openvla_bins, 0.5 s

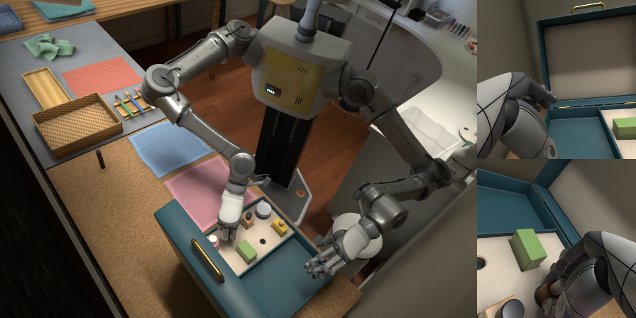R -25 228 1054, -12 66 74, -24 71 -66, 20, tips 15 30 134, 26 67 136, 7 67 135, -11 47 60. L 219 268 943, -68 46 57, 44 -36 82, 104, tips 9 10 133, 25 -112 135, 6 -113 135, -11 -113 131. Base. Camera 1016, 11 -64 -76

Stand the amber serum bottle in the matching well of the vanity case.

128 128 128 128 128 128 55 127 116 131 129 135 130 128 134 130 128 128 128 128 128 128 128 128 128 255 128 128 128 128 128 128 128 128 128 128 128 128 128 128 128
